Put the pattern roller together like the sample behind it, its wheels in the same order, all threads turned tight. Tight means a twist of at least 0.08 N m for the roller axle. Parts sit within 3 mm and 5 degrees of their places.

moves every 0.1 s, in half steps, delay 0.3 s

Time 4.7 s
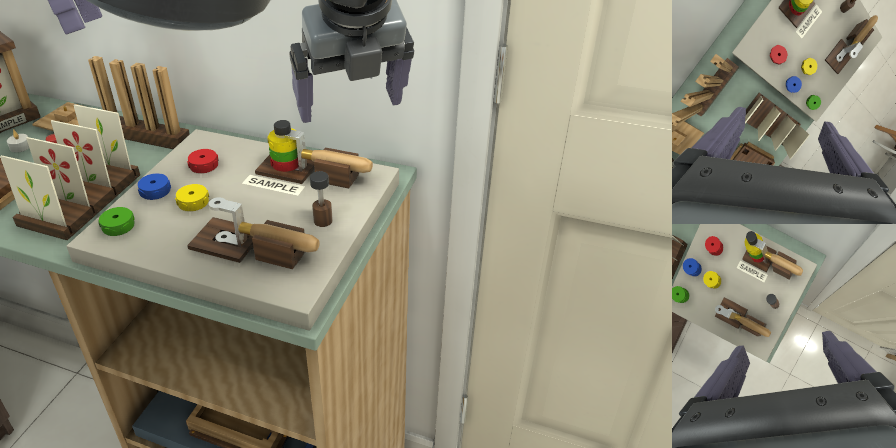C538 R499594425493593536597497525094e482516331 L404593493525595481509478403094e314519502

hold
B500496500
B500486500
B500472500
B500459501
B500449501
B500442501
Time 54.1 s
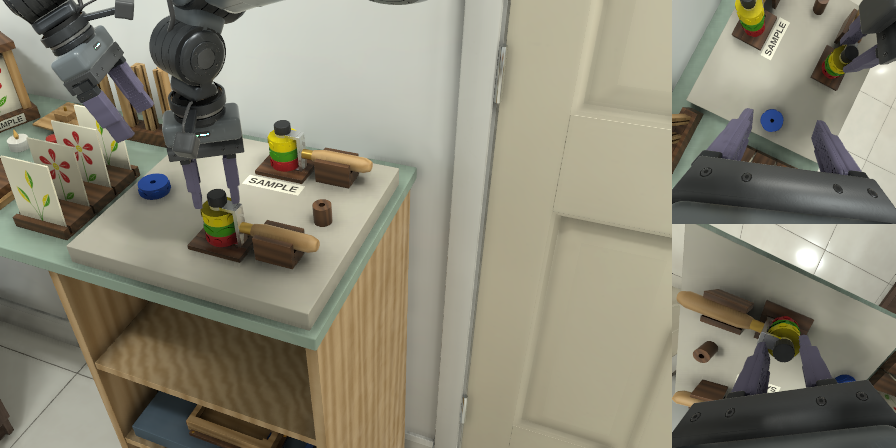C538 R453637440500600500404500473039e511541403 L422621469542591495489500401076e324528475

R500500500500392500500
R500500502500390500500
R500500498500392500500
R500498500500392500500e494466525
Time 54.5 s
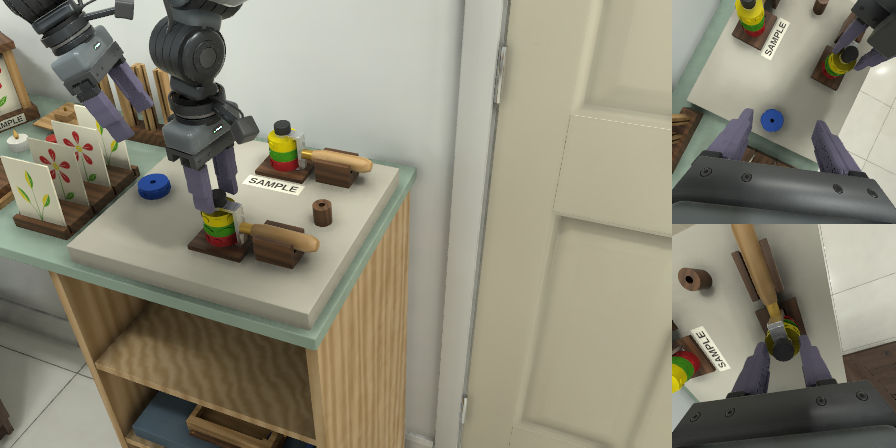C538 R453637440500600500456500410039e511535408 L422621469542591496489500401076e324528475

R500500500500392500500
R500500500500392500500
R500500500500392500500e486464526
R500500500500390500500
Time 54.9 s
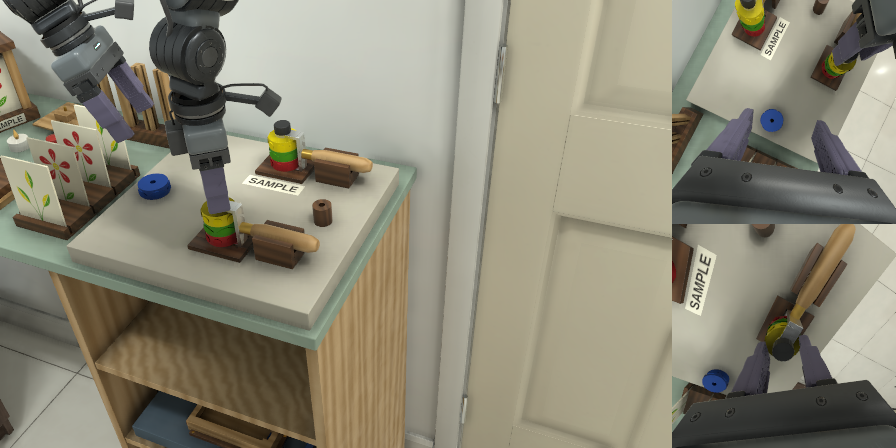C538 R453636440500600500537500407039e510528413 L422621469542591495489500401076e324529475

R500500502500390500500
R500500500500392500500e492484511
R500498500500392500500e500496502
R500500498500392500500e497494504
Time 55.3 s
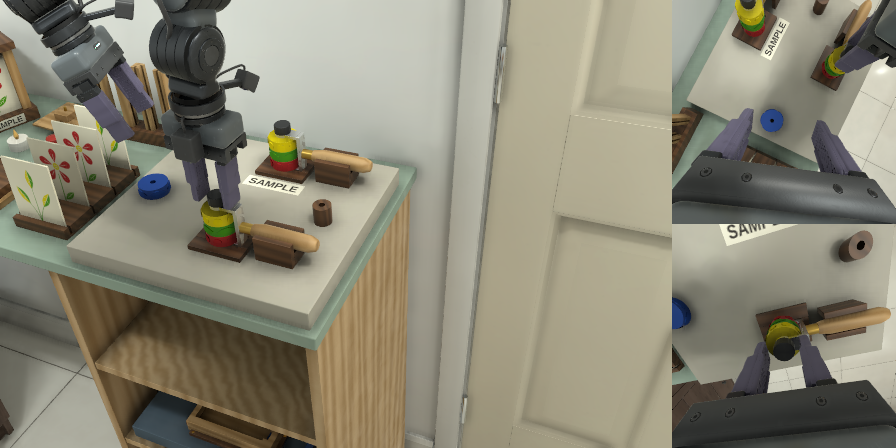C538 R453636440500600500594500466039e507521419 L422621469542591496489500401076e324528475

R500500500500392500500e498498502
R500500500500400500500e500504498
R500500500500438500500
R500500500500478500500
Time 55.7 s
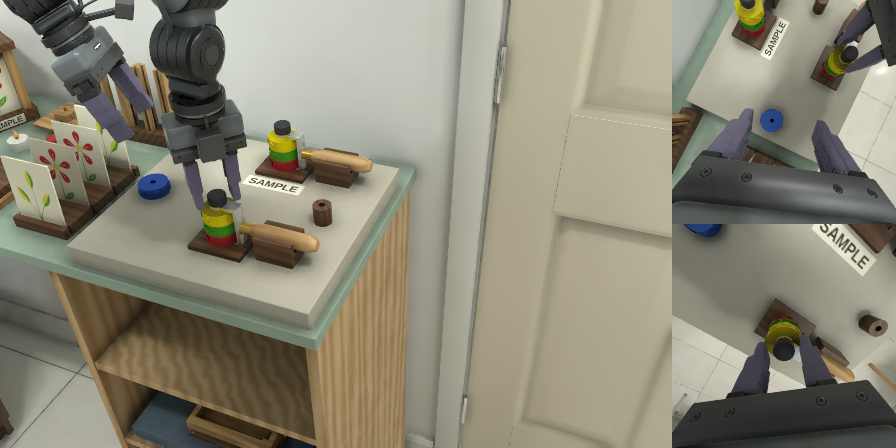C538 R453636440500600500588500547039e506518421 L422621469542591495489500401076e324529475

hold
R500500500500500500461
hold
hold
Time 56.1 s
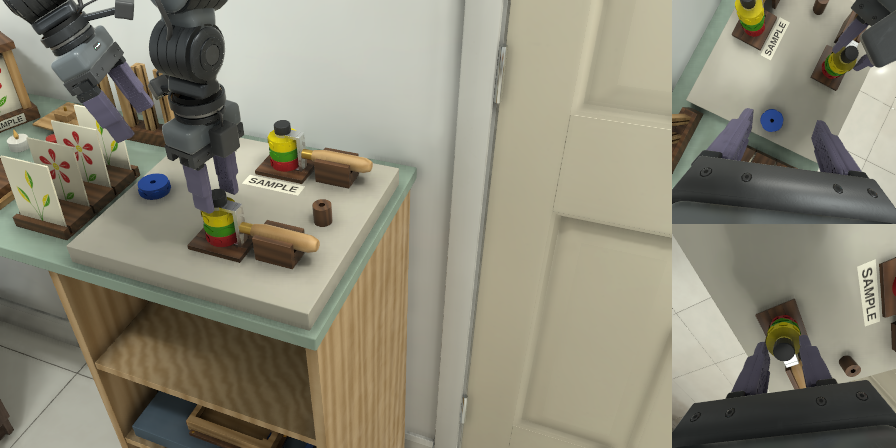C538 R453636440500600500556500583039e506518421 L422621469542591495489500401076e324528475

hold
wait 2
R500500500500508500500
R500500500500548500500
R500500500500588500500
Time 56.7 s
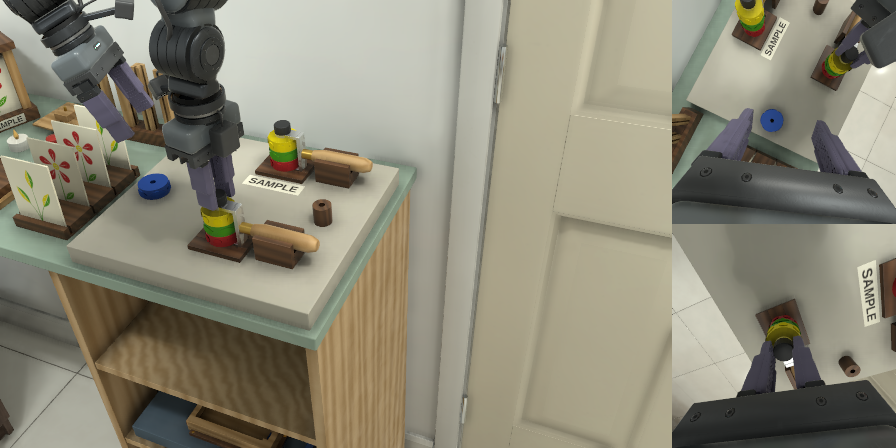C538 R453636440500600500556500583025e506518421 L422621469542591495489500401076e324528475

R500502500500604500500
R500502500500608500500
R500500500500610500500
R500502500500608500500
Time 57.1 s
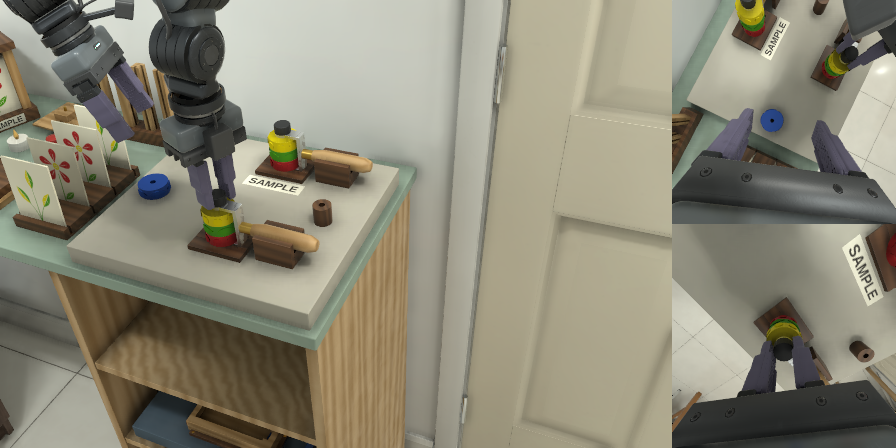C538 R453636440500600500581500558024e507521418 L422621469542591495489500401076e324528475

R500502500500608500500
R500502500500610500500e507528477
R500502500500608500500
R500500500500608500500
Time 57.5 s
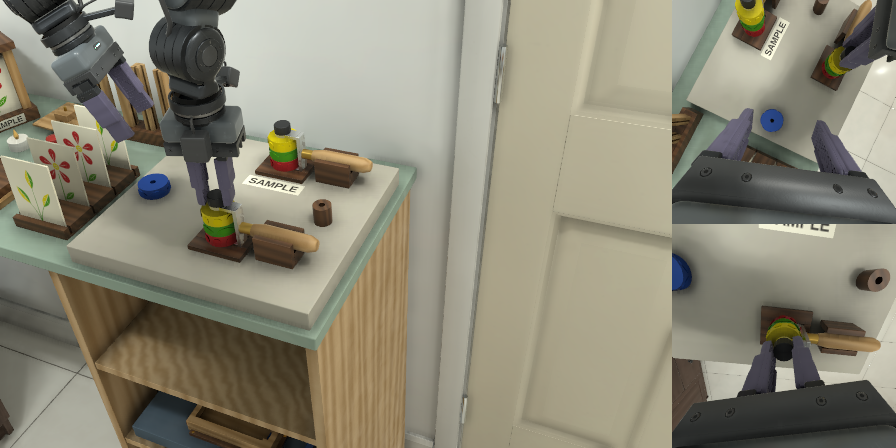C538 R453636440500600500598500479024e510529413 L422621469542591495489500401076e324528475

R500500500500610500500
R500502500500608500500
R500502500500608500500e499522482
R500500500500608500500
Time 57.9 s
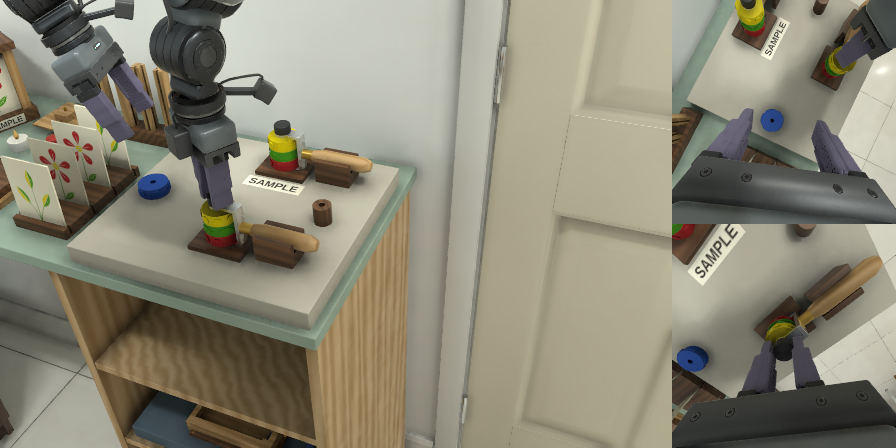C538 R453636440500600500550500413024e511536407 L422621469542591495489500401076e324528475

R500500500500608500500
R500502500500608500500
R500500500500608500500e499508494
R500500500500608500500e502498502
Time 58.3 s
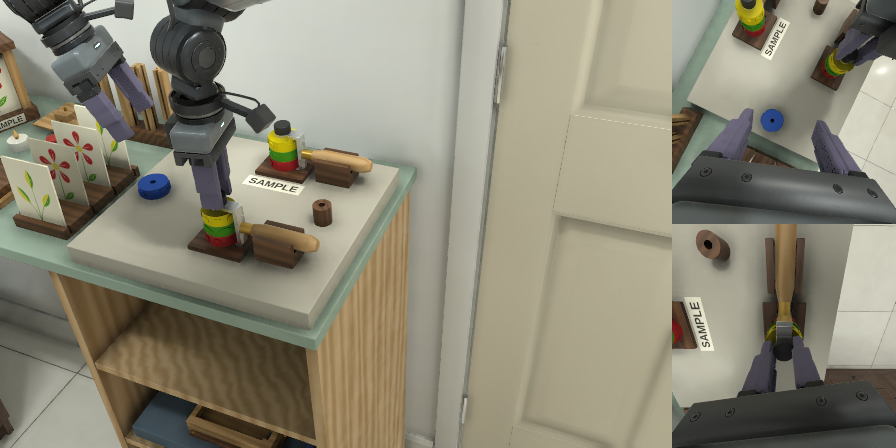C538 R453637440500600500469500405024e511542403 L422621469542591496489500401076e324528475

R500500500500610500500e499498504
R500500500500610500500
R498500500500610500500e494518485
R498502498500602500500
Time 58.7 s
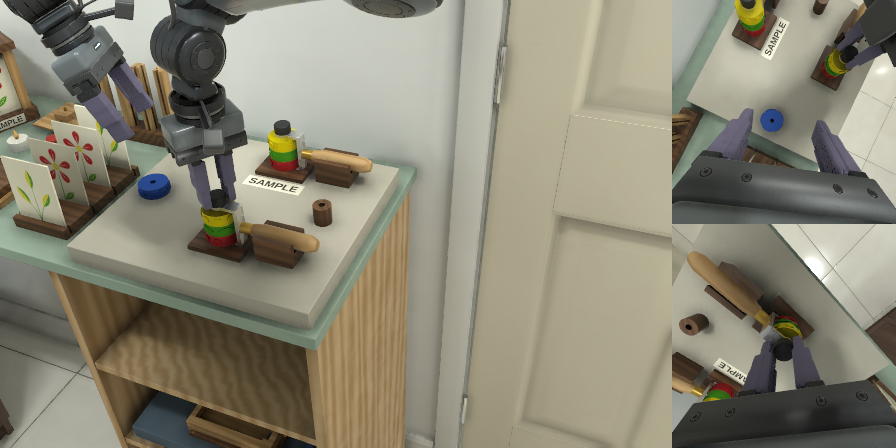C538 R453637440500600500409500459024e510545400 L422621469542591495489500401076e324528475

R500502500500564500500
R500502500
hold
R500502500500502500500
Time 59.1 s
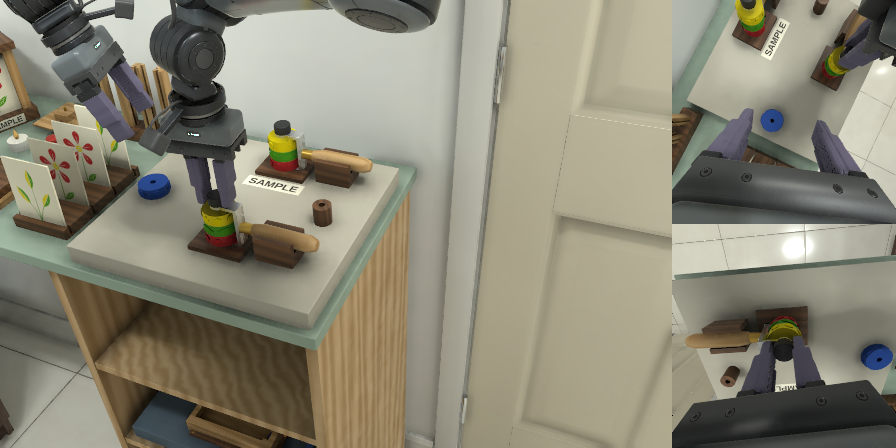C538 R453637440500600500407500538025e509548398 L422621469542591496489500401076e324528475

hold
R500502500500502500518
hold
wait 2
R500496500500496500540
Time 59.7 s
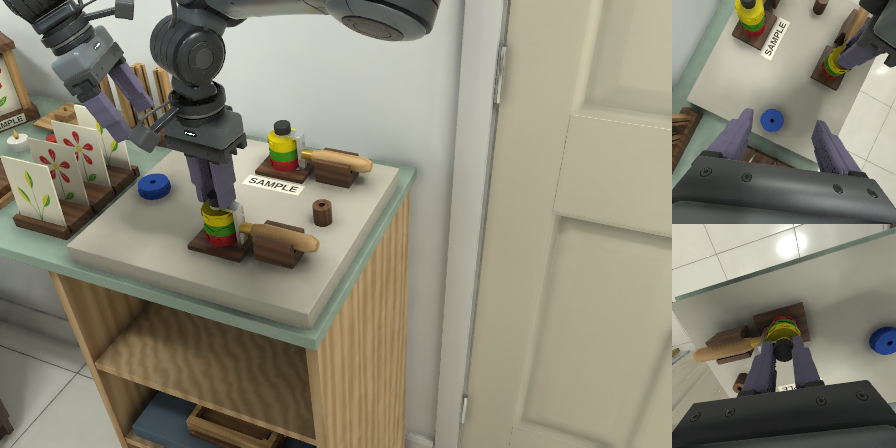C538 R453637440500600500412500547024e509548397 L422621469542591495489500401076e324528475

R500480500500484500540e510478516
R500462498500472500538e518458527
R502442486500460500500e530436533
R503426468500454500500e538418534
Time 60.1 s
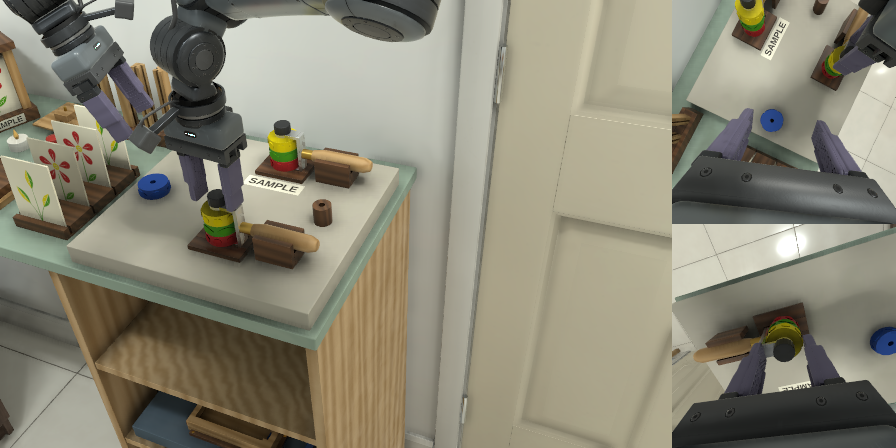C538 R453637440500600500411500546056e509548397 L422621469542591495489500401076e324528475

R508428447500462500500e539412526
R508438428498474500500e536418515
R506454434498484500500e525436510
R503470454498492500500e515454508
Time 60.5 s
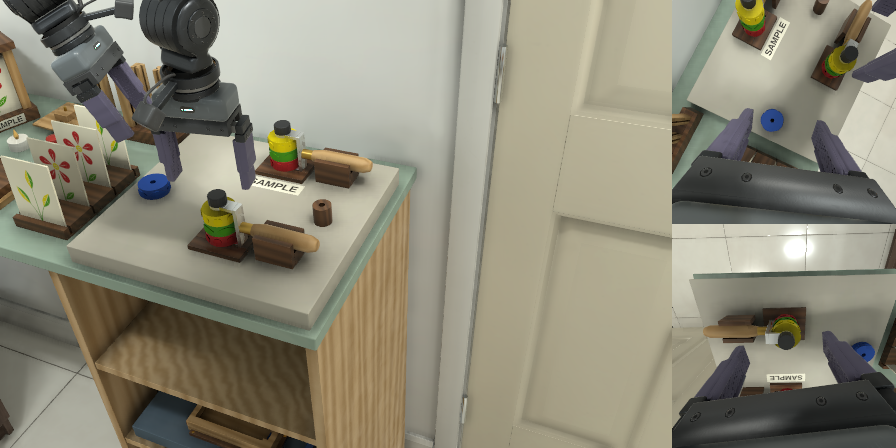C538 R453624437500600501402500520094e515535404 L422621469542591495489500401076e324528475

R501484476498496502500e507472505
Re504490501
hold
hold
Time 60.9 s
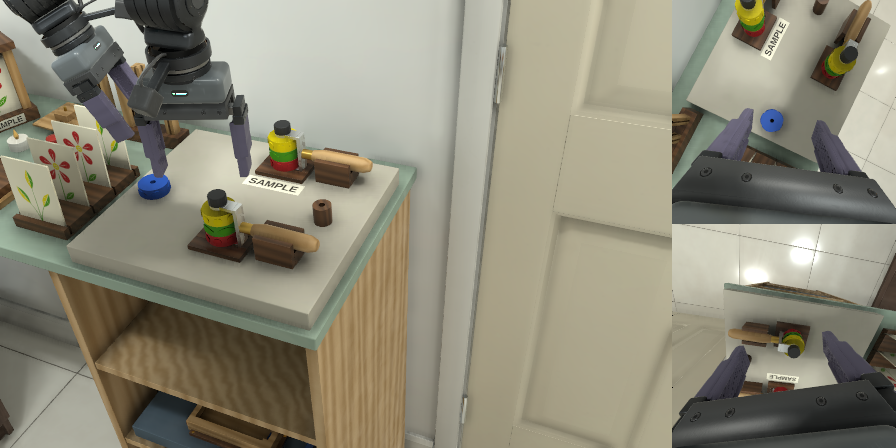C538 R454614424500600501400500506094e521520407 L422621469542591495489500401076e324528475

hold
hold
hold
hold
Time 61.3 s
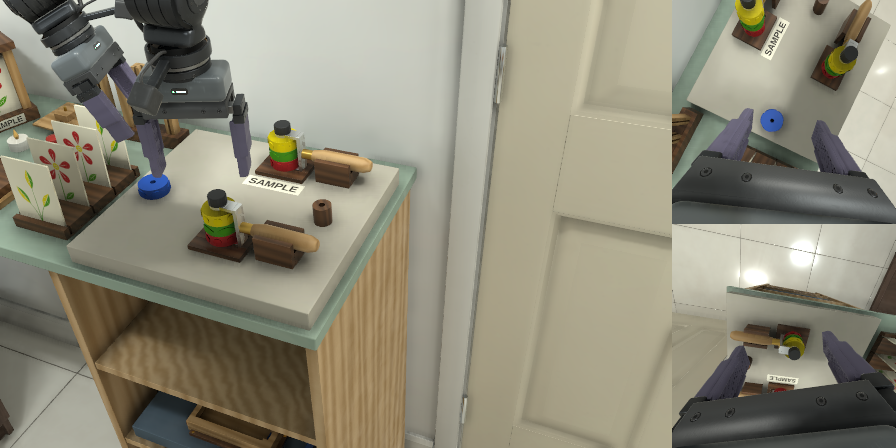C538 R454613423500600500400500505094e522519407 L422621469542591495489500401076e324528475

hold
hold
hold
hold
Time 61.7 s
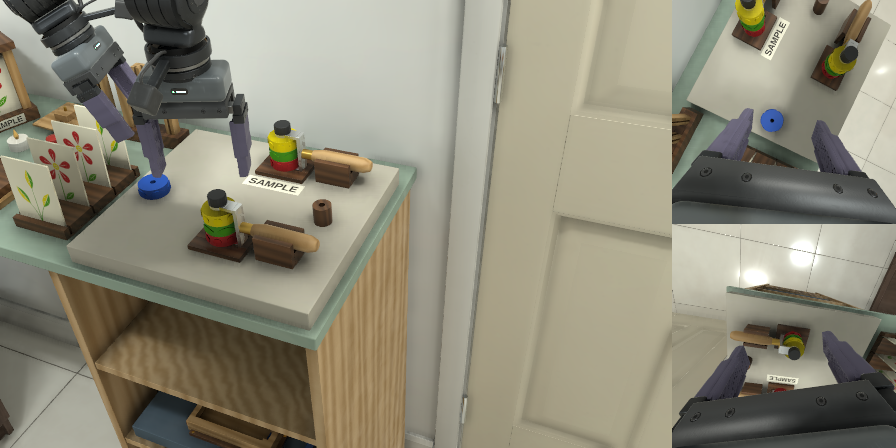C538 R454613423500600500400500505094e522519407 L422621469542591495489500401076e324528475

hold
hold
hold
hold
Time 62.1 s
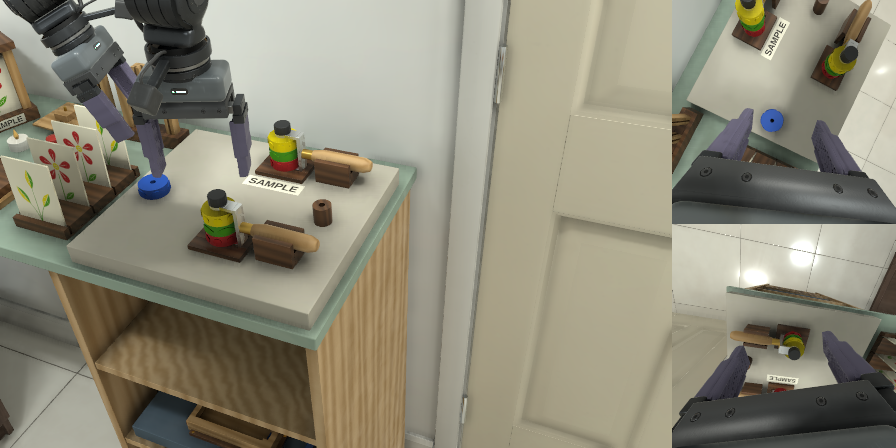C538 R454613423500600500400500505094e522519407 L422621469542591495489500401076e324528475

done
